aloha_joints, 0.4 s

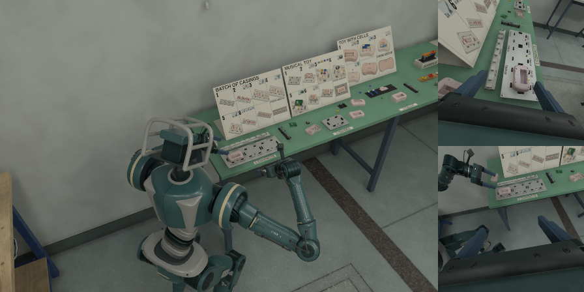R joints -2 74 50 136 -62 86 -5, 309 -267 1070, 48 57 -67, 80 -60 6, 110. L joints 38 40 -39 128 -137 68 21, 480 79 902, 63 -53 -57, -64 -76 -1, 102. Torso joints 289. Base. Camera -725 -682 2242, 61 40 -68, 50 -86 -6
[0.663, 0.693, -0.683, 2.231, -2.386, 1.192, 0.374, 0.93, -0.027, 1.292, 0.876, 2.369, -1.087, 1.509, -0.093, 1.00, 0.289, 0.000, 0.000, 0.000]

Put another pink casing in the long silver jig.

[0.650, 0.920, -0.567, 2.001, -1.886, 0.994, -0.108, 0.93, -0.027, 1.292, 0.875, 2.369, -1.087, 1.509, -0.093, 1.00, 0.289, 0.000, 0.000, 0.000]
